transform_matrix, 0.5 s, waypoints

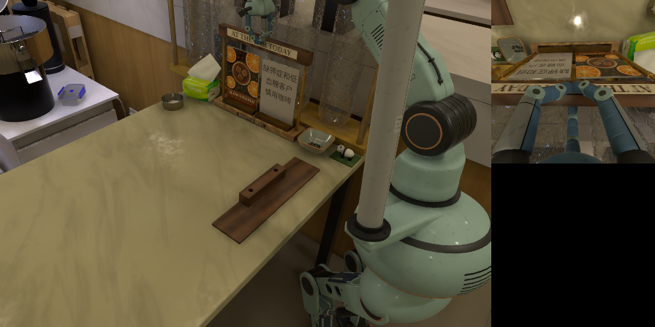R 598 110 313, 1 -7 -100, 99 -12 2, 16, tips 0 -10 144, 6 0 145, -28 15 147. Base. Camera -457 688 749, 69 -36 -63, -43 -90 3
matrix: 0.125 0.992 0.010 0.598 0.990 -0.124 -0.074 0.110 -0.072 0.019 -0.997 0.313; gripper: 0.016; thumb: 0.000 -0.010 0.144; index: 0.006 0.000 0.145; middle: -0.028 0.015 0.147
base: 0.000 0.000 0.000

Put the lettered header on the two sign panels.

matrix: 0.111 0.994 0.010 0.598 0.991 -0.109 -0.073 0.110 -0.072 0.018 -0.997 0.303; gripper: 0.001; thumb: 0.000 -0.003 0.141; index: -0.009 -0.002 0.137; middle: -0.011 0.004 0.140
